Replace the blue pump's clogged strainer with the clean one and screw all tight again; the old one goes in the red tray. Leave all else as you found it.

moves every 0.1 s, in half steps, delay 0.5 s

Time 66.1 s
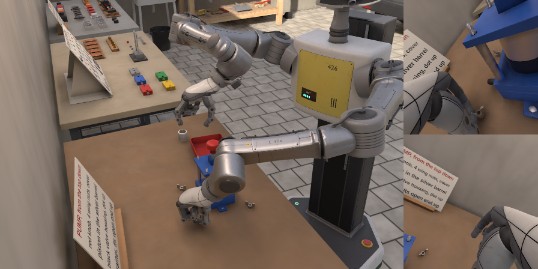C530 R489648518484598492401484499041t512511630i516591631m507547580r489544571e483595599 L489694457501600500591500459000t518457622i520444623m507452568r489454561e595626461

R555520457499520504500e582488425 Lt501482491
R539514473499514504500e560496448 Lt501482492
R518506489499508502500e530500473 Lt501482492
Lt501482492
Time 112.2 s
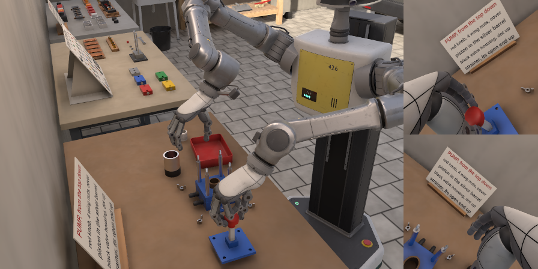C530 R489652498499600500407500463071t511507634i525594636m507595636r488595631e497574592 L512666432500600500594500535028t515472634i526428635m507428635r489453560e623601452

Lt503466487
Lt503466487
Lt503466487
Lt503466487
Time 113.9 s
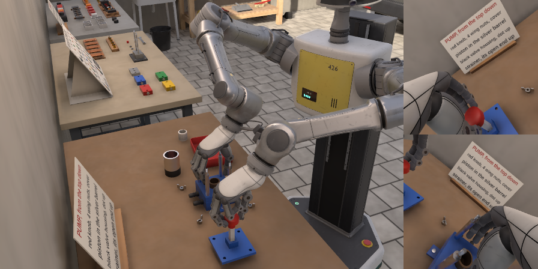C530 R503675485500600500408500461052t513516634i525584635m507585635r489584631e505585571 L512666432500600500594500535028t515472634i526428635m507428635r489453560e624601452

Rt500502500i500498500m500498500r500498500 Lt503466487
Rt501504500i500495500m500495500r500495500 Lt503466487
Rm500495500r500495500 Lt503466487
Rt501504500i500495500m500495500r500495500 Lt503466487
Ri500496500m500495500r500495500 Lt503466487
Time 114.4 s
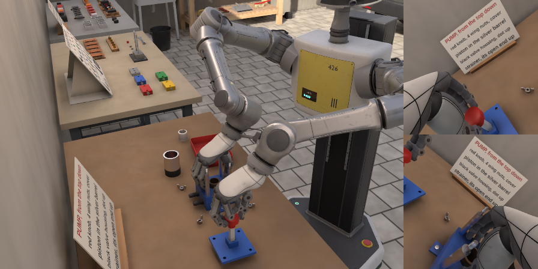C530 R502679485500600500408500461050t513518634i525584635m507584635r489584631e504587569 L512666432500600500594500535028t515472634i526428635m507428635r489453560e624601452

Rt500503500i500496500m500495500r500495500 Lt503466487
Rt500503500i500496500m500495500r500495500 Lt503466487
Rt500503500i500496500m500495500r500495500 Lt503466487
Rt500503500i500496500m500495500r500495500 Lt503466487
Rt500499500i500496500m500499500r500495500 Lt503466487
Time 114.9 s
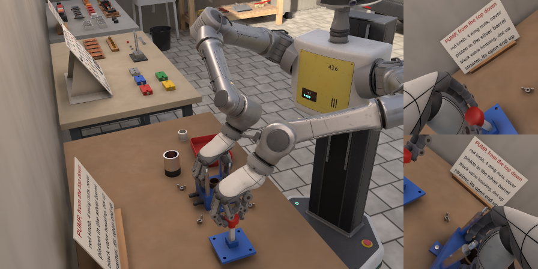C530 R502679485500600500408500462040t514522634i525578635m507579635r489579631e504587569 L512666432500600500594500535028t515472634i526428635m507428635r489453560e624601452

Ri500496500r500495500 Lt503466487
Ri500495500r500495500 Lt503466487
Ri500495500r500495500 Lt503466487
Ri500495500r500495500 Lt503466487
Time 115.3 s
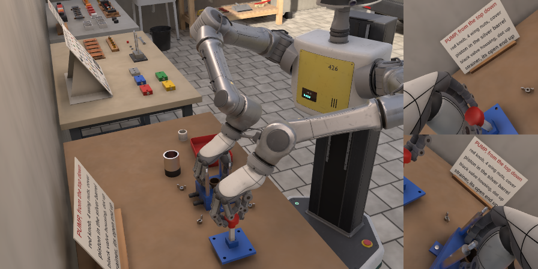C530 R502679485500600500408500462032t514525634i525573635m507572636r489572631e504587569 L512666432500600500594500535028t515472634i526428635m507428635r489453560e624601452

Ri500495500r500495500 Lt503466487
Ri500495500r500494500 Lt503466487
R502498504499500502500t500504500i500498499m500498499r500500499 Lt503466487
Rt501510499i499496498m500497499 Lt502466487
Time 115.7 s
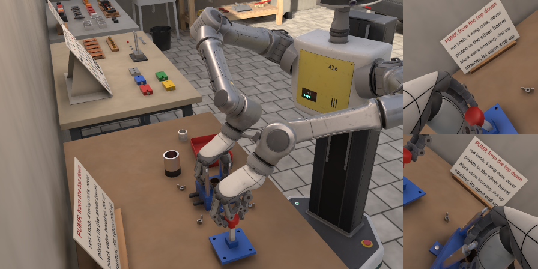C530 R502679485500600500408500461030t514524634i525568635m507572636r489566631e504587569 L512666432500600500594500535028t515472634i526428635m507428635r489453560e624601452

Rt501515497i499494497m500496498r500502500 Lt502466487
Rt501514497i499493497m500495498r500498500 Lt502466487
R500494503t501514497i499491497m500494498r500497499 Lt502466487
R500484503t501513497r500496499 Lt502466487
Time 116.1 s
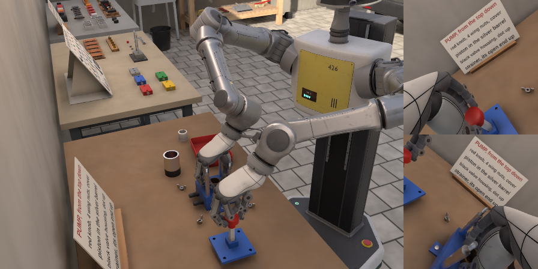C530 R502679485500600500408500461028t514524634i525563636m507572636r489561632e504587570 L512666432500600500594500535028t515472634i526428635m507428635r489453560e624601452

R502470504t501514497 Lt502466487
R502462504t501514497r500498499 Lt502466487
R500456503t501514497 Lt502466487
R499444504t501514497i499493498 Lt502466487
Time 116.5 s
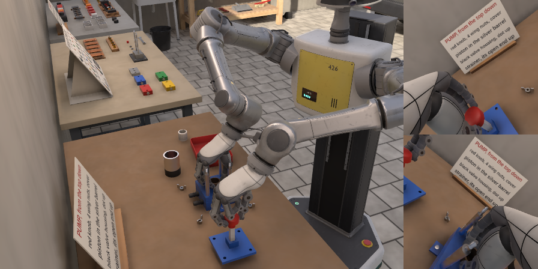C530 R502679485500600500408500461024t515527634i525563635m507571635r489563631e504587569 L512666432500600500594500535028t515472634i526428635m507428635r489453560e624601452

R499430504t500514497r500499500 Lt502466487
R500420503t500514497 Lt502466487
R500418503t500514497e510468513 Lt502466487
R502422501t500514497r500498499e511470512 Lt502466487
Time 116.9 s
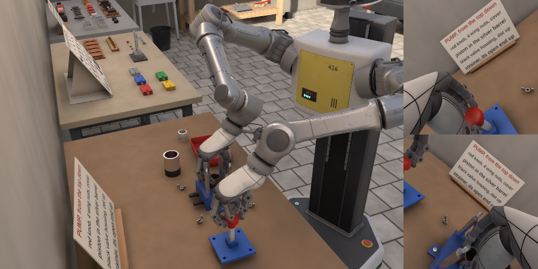C530 R503674485500600500408500461024t515526634i525562635m507571635r489561631e504585571 L512666432500600500594500535028t515472634i526428635m507428635r489453560e624601452

R502436504t500514497 Lt502466487
R502466504t500514497 Lt502466487
R497488503t500514497r500499500 Lt502466487
Rt500515497 Lt502466487
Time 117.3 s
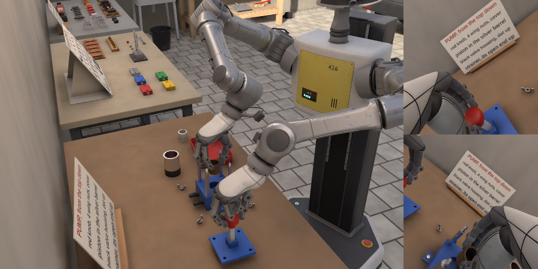C530 R502661485500600500408500461024t515526634i525562635m507571635r489561631e505579575 L512666432500600500594500535028t515472634i526428635m507428635r489453560e624601452

Rt500515497 Lt502466487
R502498504t500514497r500498499 Lt502466487
R502496513t500514497 Lt502466487
R499496536t500514497 Lt502466487
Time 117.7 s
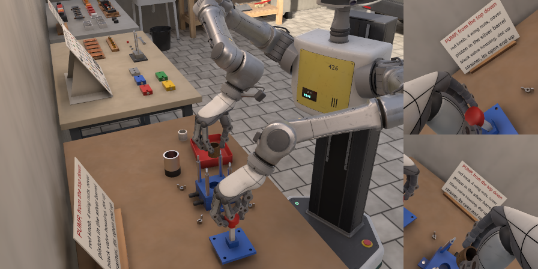C530 R503648485500600500408500461024t515526634i525562635m507571635r489561631e507573578 L512666432500600500594500535028t515472634i526428635m507428635r489453560e623601452

R497494563t500514497r500499500 Lt502466487
R496492588t500515497 Lt502466487
R496494604501502498500t500515497 Lt502466487
R496502607t500514496r500498499 Lt502466487
